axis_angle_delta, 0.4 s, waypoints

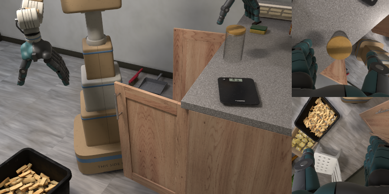R 660 -241 546, -5 0 -100, 0 100 0, 156, tips 0 -96 181, 43 93 184, 14 93 184, -14 93 184, -43 93 184. L 430 713 630, 0 0 -100, 14 -99 0, 156, tips 0 94 180, 43 -90 184, 14 -90 184, -14 -90 184, -43 -90 184. Camera 1915 -7 1243, -82 13 -56, 18 98 -4

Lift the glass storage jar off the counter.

right position: 0.0 0.0 0.0; rotation: 0.34 -0.93 -0.14 0.2
left position: -0.1 -0.1 -1.0; rotation: 0.24 0.07 -0.97 0.1; gripper: 14.7; thumb: 0.0 -0.8 0.0; index: 0.0 0.8 0.0; middle: 0.0 0.8 0.0; ring: 0.0 0.8 0.0; little: 0.0 0.8 0.0
